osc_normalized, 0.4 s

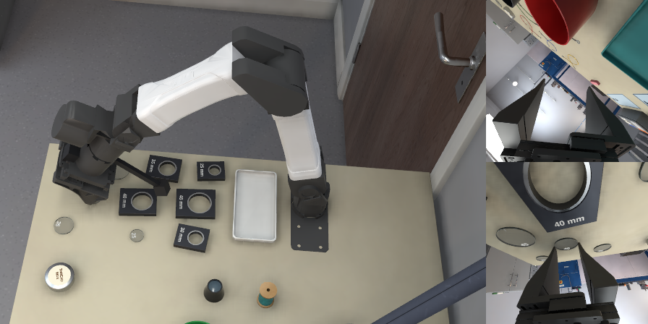R 466 -285 794, 50 1 -87, -2 100 0, 39. L 293 347 895, 76 -43 -49, 13 84 -52, 75. Camera 265 399 1951, -5 -56 -83, -100 -3 9

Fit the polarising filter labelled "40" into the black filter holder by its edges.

[-0.054, -0.003, 0.049, -0.002, 0.031, 0.009, 0.06, 0.000, 0.000, 0.000, 0.000, 0.000, 0.000, -1.00]
